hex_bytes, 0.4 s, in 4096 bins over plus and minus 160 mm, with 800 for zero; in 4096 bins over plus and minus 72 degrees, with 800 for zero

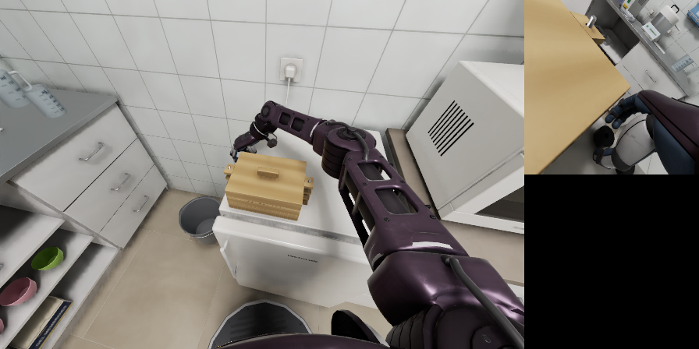R -62 489 480, 0 100 0, -100 0 -3, 36, tips 12 15 104, 20 64 105, 5 64 105, -8 34 55, -18 33 50. Base. Camera 512, 0 77 64, 100 0 0

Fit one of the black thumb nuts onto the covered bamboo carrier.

80080884F800800800AE27FF84E7FF8007C17FF7F67B57F9800800800800800800800800800
